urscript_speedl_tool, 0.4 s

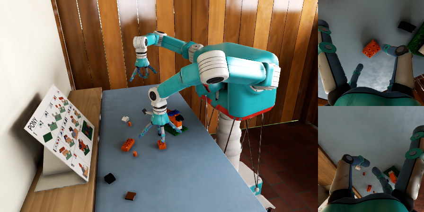R -121 452 1359, -1 100 0, 63 0 -78, 11, tips 0 -13 111, 96 0 108, 0 12 111, -92 0 112. L -23 592 917, -1 100 0, -18 0 98, 62, tips 0 37 123, 96 0 108, 0 -38 123, -92 0 112. Base. Camera 651, -2 43 90, 100 5 0

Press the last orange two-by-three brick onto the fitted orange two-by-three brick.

speedl(in_tool([0.000, 0.000, 0.000, 0.00, 0.00, 0.00]), a=5) # right
rq_move(231) # right
set_thumb([0.000, 0.000, 0.000]) # right
set_index([0.000, 0.000, 0.000]) # right
set_middle([0.000, 0.000, 0.000]) # right
set_ring([0.000, 0.000, 0.000]) # right
speedl(in_tool([-0.002, 0.002, 0.076, 0.00, 0.00, 0.02]), a=5) # left
rq_move(130) # left
set_thumb([0.000, 0.000, 0.000]) # left
set_index([0.000, 0.000, 0.000]) # left
set_middle([0.000, 0.000, 0.000]) # left
set_ring([0.000, 0.000, 0.000]) # left
set_base([0.000, 0.000, 0.000])
